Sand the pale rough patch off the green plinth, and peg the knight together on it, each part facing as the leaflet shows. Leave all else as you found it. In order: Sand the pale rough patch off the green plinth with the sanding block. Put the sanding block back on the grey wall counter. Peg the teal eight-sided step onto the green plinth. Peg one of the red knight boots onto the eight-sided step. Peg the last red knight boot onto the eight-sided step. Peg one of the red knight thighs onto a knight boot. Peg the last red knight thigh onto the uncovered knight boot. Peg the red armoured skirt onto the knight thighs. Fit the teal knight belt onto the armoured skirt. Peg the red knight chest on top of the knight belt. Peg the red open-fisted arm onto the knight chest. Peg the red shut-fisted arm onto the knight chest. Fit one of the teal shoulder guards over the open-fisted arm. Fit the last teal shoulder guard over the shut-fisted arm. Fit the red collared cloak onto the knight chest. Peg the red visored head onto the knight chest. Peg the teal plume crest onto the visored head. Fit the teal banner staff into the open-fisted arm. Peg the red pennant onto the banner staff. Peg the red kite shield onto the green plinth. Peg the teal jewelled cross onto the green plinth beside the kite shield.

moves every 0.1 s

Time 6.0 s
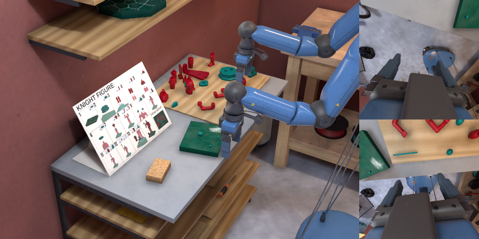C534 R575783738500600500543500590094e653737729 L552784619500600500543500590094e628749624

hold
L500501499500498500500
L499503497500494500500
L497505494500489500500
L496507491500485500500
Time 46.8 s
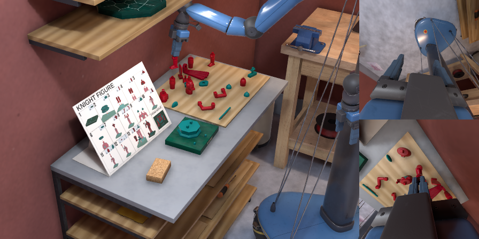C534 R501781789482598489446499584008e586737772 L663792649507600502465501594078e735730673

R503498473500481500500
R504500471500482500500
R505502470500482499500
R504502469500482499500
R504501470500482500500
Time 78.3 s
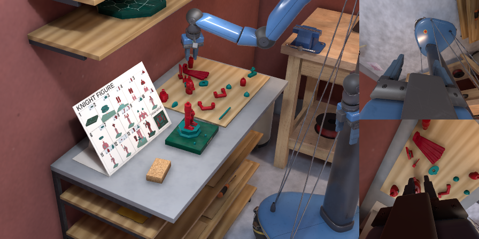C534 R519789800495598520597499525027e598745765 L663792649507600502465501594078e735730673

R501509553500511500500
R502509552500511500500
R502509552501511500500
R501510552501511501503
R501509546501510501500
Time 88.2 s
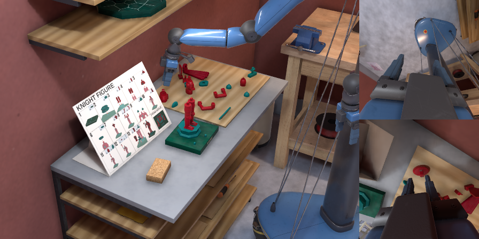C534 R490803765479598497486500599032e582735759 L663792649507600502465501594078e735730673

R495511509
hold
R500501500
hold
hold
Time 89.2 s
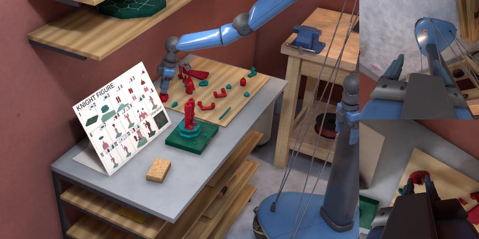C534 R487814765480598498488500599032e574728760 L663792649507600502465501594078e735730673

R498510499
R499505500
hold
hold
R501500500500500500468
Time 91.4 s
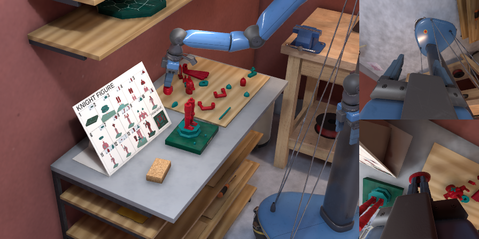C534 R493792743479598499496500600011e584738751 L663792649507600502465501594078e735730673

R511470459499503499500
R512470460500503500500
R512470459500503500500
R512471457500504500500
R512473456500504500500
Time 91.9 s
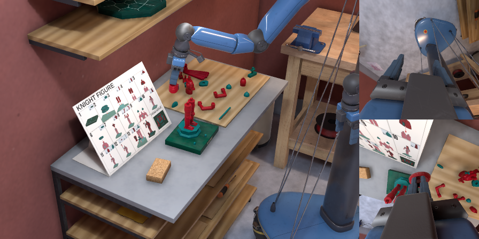C534 R500776720479598501502500600011e587738741 L663792649507600502465501594078e735730673

R512477455500503499500
R513482454500503499500
R514486453499504500500
R514491451499504500500
R514495451500503500500
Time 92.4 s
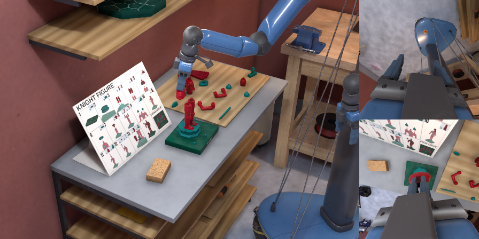C534 R507768693480598502509500600011e587735729 L663792649507600502465501594078e735730673

R514497450500503500500
R515499450500503500500
R515499450500503500500
R514500452499504500500
R512499457499503500500
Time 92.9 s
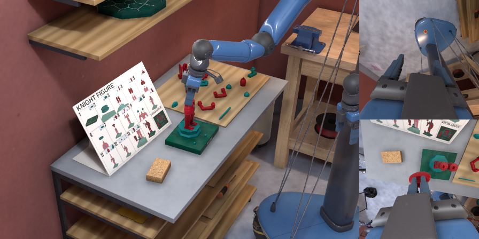C534 R515767666480598504516500599011e587728714 L663792649507600502465501594078e735730673

R511499464500502500500
R508499474
R505500483499501500500
R502500492
hold
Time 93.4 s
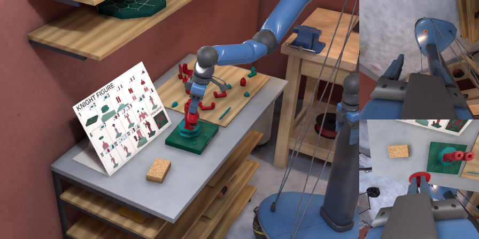C534 R518767655480598504518500598011e587723707 L663792649507600502465501594078e735730673

hold
hold
hold
B499499495
B497496482
B493493465
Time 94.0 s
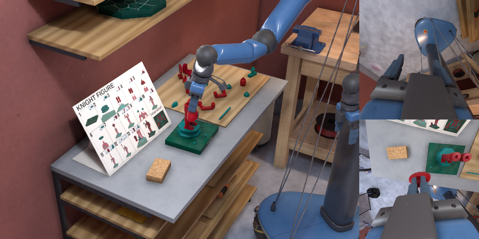C534 R517767659480598504520500598011e588723710 L662792650507600502468500595078e734730672

B490490450
B488489441
B488488441
B489489447
B492492460
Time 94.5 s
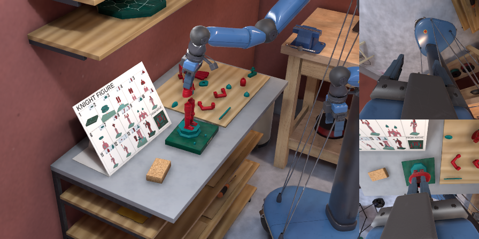C534 R514767706482598508542501591011e595723739 L653792664507600500490501599078e728730668

B495496477
hold
hold
hold
hold
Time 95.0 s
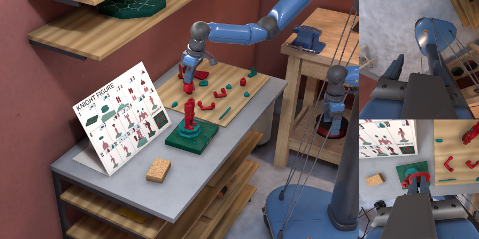C534 R515767708482598509544500590011e595723740 L653792663507600500492501600078e728730668

hold
hold
hold
hold
hold
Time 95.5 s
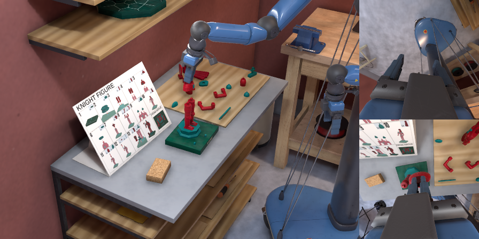C534 R515767710482598508544500590011e595723741 L653792664507600500492501600078e728730668

hold
R500500490
R502500479
R503501471
R502503468
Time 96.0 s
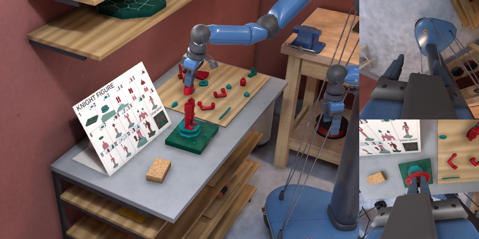C534 R515768701482598509544500590011e594719736 L653792664507600500492501600078e728730668

R501507476
R501510488
R500506496
R500501500
hold
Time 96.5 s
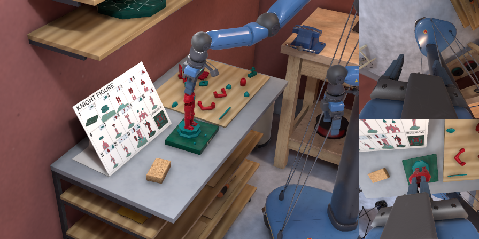C534 R515771694482598509544500590011e594715732 L653792664507600500492501600078e728730668

hold
hold
hold
R500502501501502501500
R501504502
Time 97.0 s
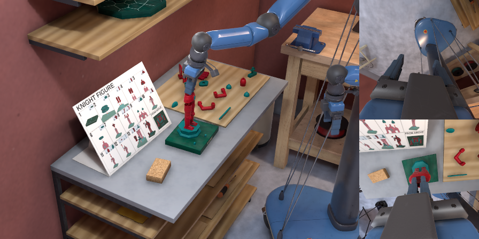C534 R515771694481598509545500589011e594716732 L653792664507600500492501600078e728730668

R501504502500501500500
R501504501
R500504500
R500504500
R500502500
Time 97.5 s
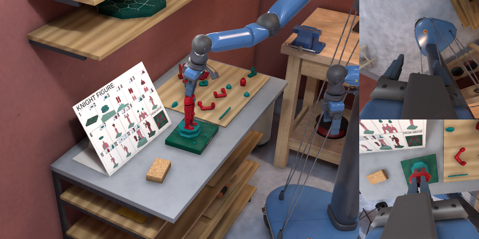C534 R516774695482598510546500589011e594716732 L653792664507600500492501600078e728730668

hold
hold
hold
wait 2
R501499500
hold
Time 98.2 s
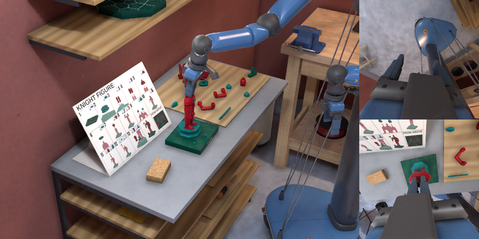C534 R516774695481598510546500589011e594716732 L653792664507600500492501600078e728730668

hold
R500500501
hold
R500502500
R500505500
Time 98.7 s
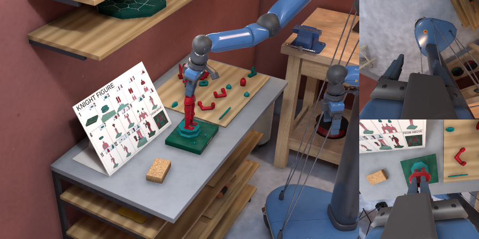C534 R516774695482598510546500589011e594716732 L653792664507600500492501600078e728730668

R500505500500500500513
R500503500
hold
hold
R502495500
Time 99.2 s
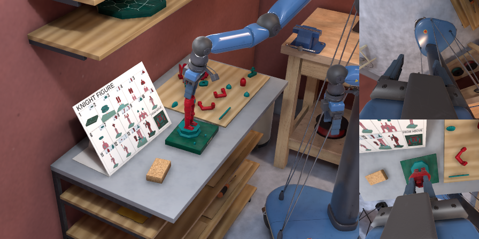C534 R516776695481598509546500589024e594716732 L653792664507600500492501600078e728730668

R504484499
R506472501500501500507
R510465507499503499500
R511476520499505498505
R510498537499505497500
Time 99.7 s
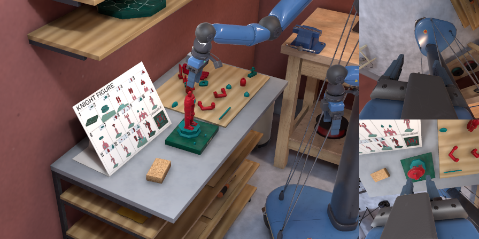C534 R520763699483598509549501587036e596721735 L653792664507600500492501600078e728730668

R508515547498505497504
R507521549498505498500
R506522547499504498505
R507523546499504498500
R507522546499505498504
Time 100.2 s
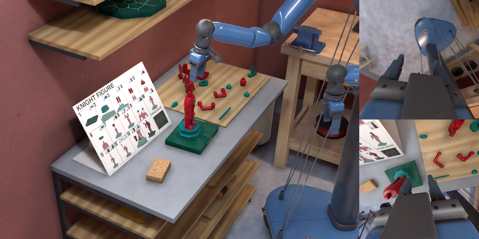C534 R524773725488599507557501582045e603734750 L653792664507600500492501600078e728730668

R507522546499505498500
R507522546499504498504
R507522546499504498500
R506522547499504498504
R507522547499504498500
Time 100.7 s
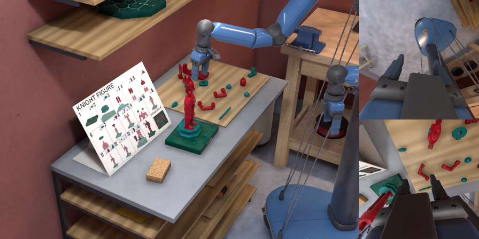C534 R528786751492600505564501577057e610741763 L653792664507600500492501600078e728730668

R507522546499505498505
R507522545499505498500
R507522545499504498504
R507522546499504498500
R507522546499504498504
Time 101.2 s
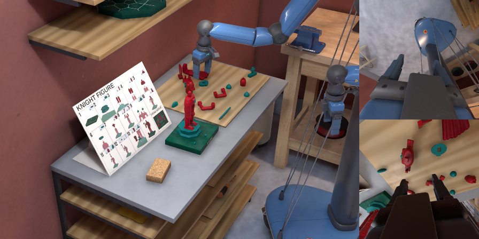C534 R532799777497600503570500571066e614744773 L653792664507600500492501600078e728730668

R507522546499504498500
R506521542499504499503
R505518536499504499500
R504516526
R502514514500501500500
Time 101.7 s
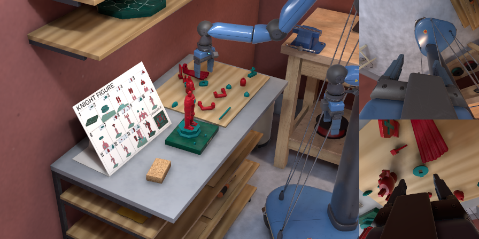C534 R535810798500600500575500567073e613743781 L653792664507600500492501600078e728730668

R501509506
R500503502
hold
hold
R500508499500500499500
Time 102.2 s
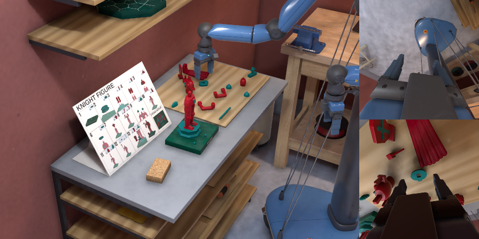C534 R535812799500600501575500566073e613743782 L653792664507600500492501600078e728730668

R500516498500499499500
R500519498
R500519499
R500516500
R500511500
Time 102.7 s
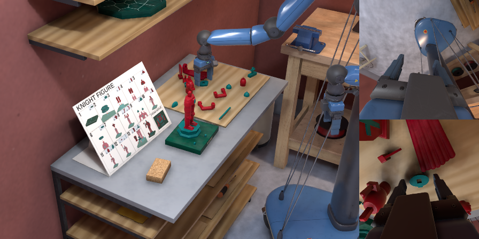C534 R535822799501600501574499567073e610742782 L653792664507600500492501600078e728730668

R500506500
hold
hold
R500499500499500500460
R500499500499500500460
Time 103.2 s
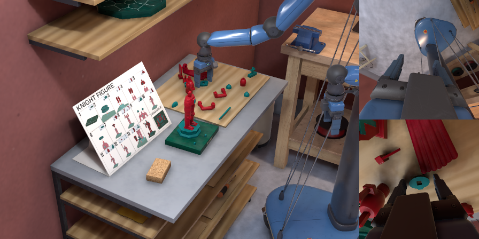C534 R535824799501600500574500567073e610741783 L653792664507600500492501600078e728730668

R500500500500500500460
hold
hold
R500499500500500500460
R500499500500500500490
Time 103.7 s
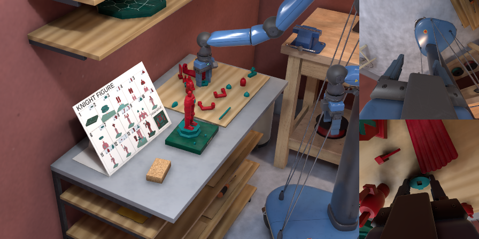C534 R535824799501600500574500567052e610741783 L653792664507600500492501600078e728730668

R500500500500500500490
R500500500500500500490
hold
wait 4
R500489500
R500479497
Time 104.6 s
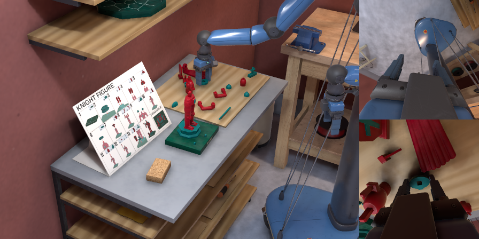C534 R535820799500600500574500567052e610742783 L653792664507600500492501600078e728730668

R500474482500498500500
R500473465500497500500
R499474456500496500500
R498476453500495499500
R498476453500496499500
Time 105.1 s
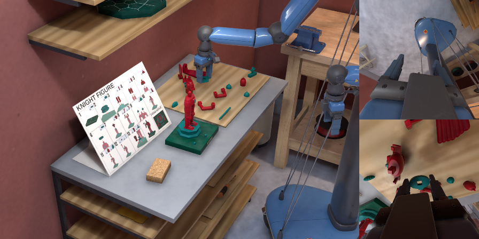C534 R534806778501600501569499572052e614744775 L653792664507600500492501600078e728730668

R498476453499496500500
R498477453499495500500
R498476453499495500500
R498475453500496500500
R499476453500496500500
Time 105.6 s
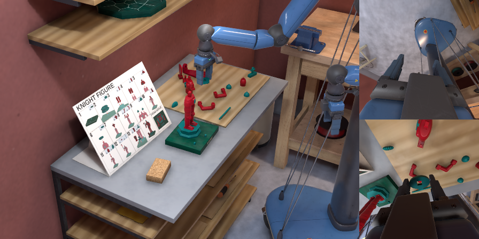C534 R534793751500600501563499577052e612743766 L653792664507600500492501600078e728730668

R498477453499495500500
R498477453499495499500
R498476453500496499500
R498476453500496500500
R498476453499495500500
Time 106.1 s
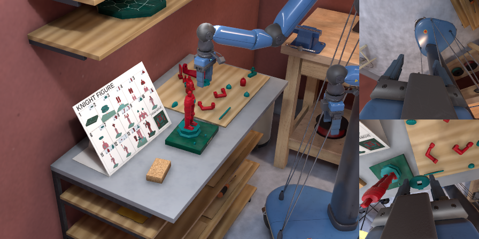C534 R532779725501600500556499583052e606737754 L653792664507600500492501600078e728730668

R498476453499495500500
R497476453500496500500
R495477454500496500500
R487478456500495500500
R478481461499494500500
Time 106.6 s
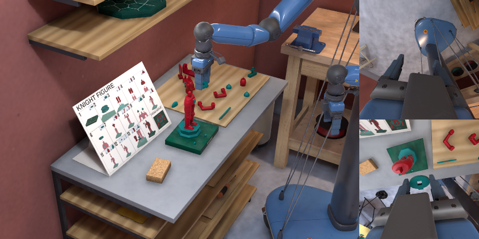C534 R528767699501600501548499588052e597724739 L653792664507600500492501600078e728730668

R470489475499495500500
R468499489499497501500
R477507498499498501500
R489511502
R497508502
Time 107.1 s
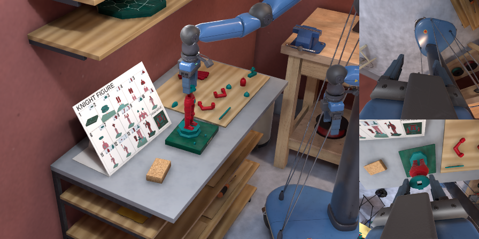C534 R516768695501600500544500590052e586706733 L653792664508600500492501600078e728730668

hold
hold
hold
hold
hold
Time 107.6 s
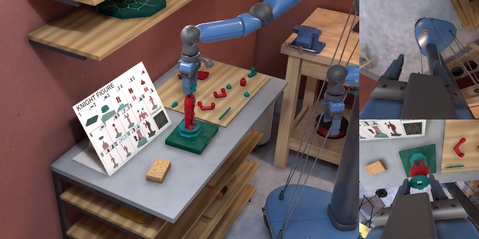C534 R516769694500600500544500590052e586706733 L653792664507600500492501600078e728730668

R499501501
hold
hold
hold
R500502500500501500500
R499504500500502500500
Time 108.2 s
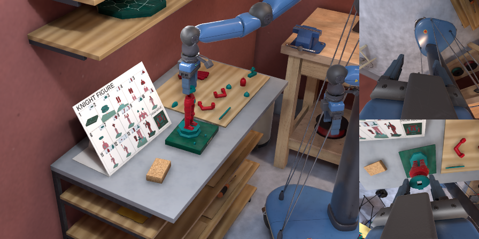C534 R516769695500600499544500590052e586705733 L653792664507600500492501600078e728730668

R499504500
R500504500
R500504500
R500504501
R500502500
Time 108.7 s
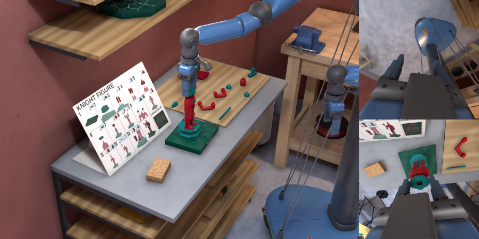C534 R516772695501600500545500589052e585704733 L653792664507600500492501600078e728730668

hold
hold
hold
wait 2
R501499500
hold
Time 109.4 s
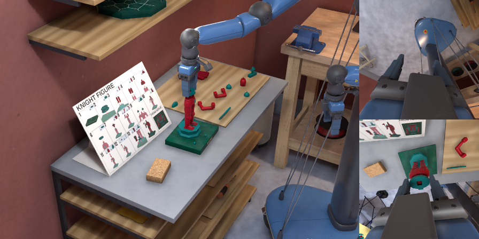C534 R516772695500600499545500589052e585704733 L653792664507600500492501600078e728730668

hold
hold
R500504500
R500508500
R500510500
R500509500500500500513
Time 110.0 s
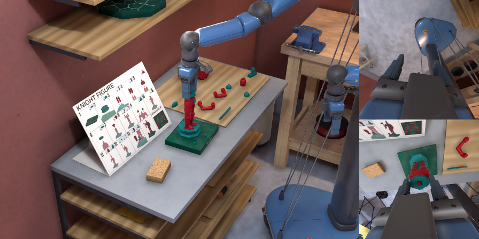C534 R516775695501600500545500589052e585703733 L653792664507600500492501600078e728730668

hold
R500501500
hold
R500498501
R500489500500501500500
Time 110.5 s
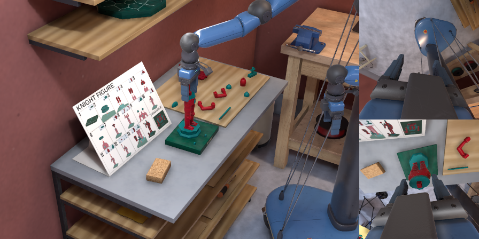C534 R516776695501600500545500589065e585702733 L653792664507600500492501600078e728730668

R500480502500502500493
R500475513500506500500
R501477527500510500488
R501493540500512500500
R501508549500512500492
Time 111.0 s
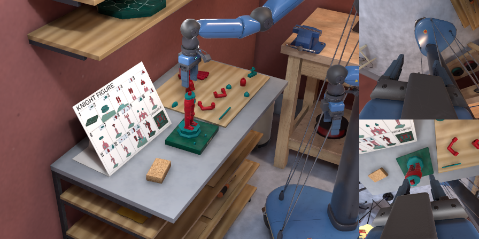C534 R516766705500600499557501582053e588714740 L653792664507600500492501600078e728730668

R501516553501511499500
R501519553501511499496
R501519551500510500500
R501519550500510500496
R501518551501511500500
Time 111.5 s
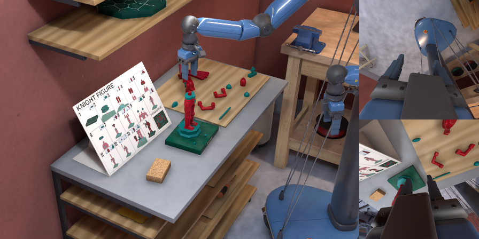C534 R517776734501600499573500568041e593727755 L653792664507600500492501600078e728730668

R501518551501511500496
R501518551500510500500
R501519551500510500496
R501519551501510500500
R500518550501510500500
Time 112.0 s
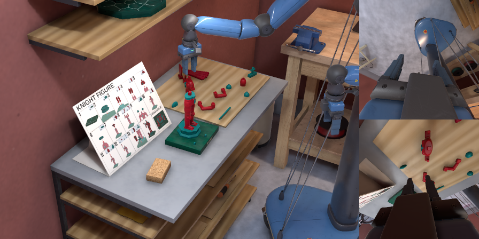C534 R517787763501600500585500552033e596732768 L653792664507600500492501600078e728730668

R501517544500509500500
R501516535500507501497
R501514522501504501500
R500511511501502500500
R500506504
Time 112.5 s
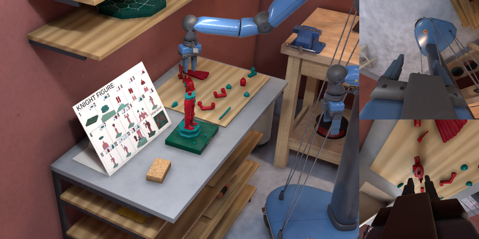C534 R518795780500600500591500542030e597733775 L653792664507600500492501600078e728730668

hold
R500500500
hold
R500501500
R500507500500501500500
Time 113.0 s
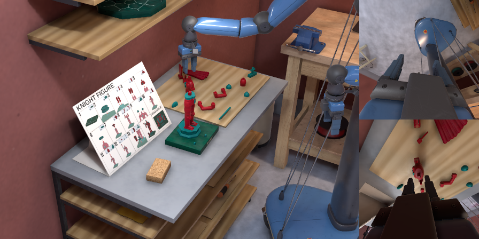C534 R517796780500600500591500542030e597733776 L653792664507600500492501600078e728730668

R500514499
R500519499
R500520500
R500516500500500501500
R500511500
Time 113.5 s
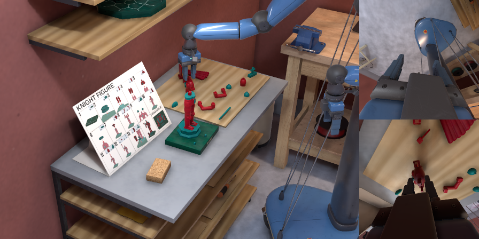C534 R517806780500600500591500541030e596731776 L653792664507600500492501600078e728730668

R501506500
hold
hold
R500500500500500500470
hold
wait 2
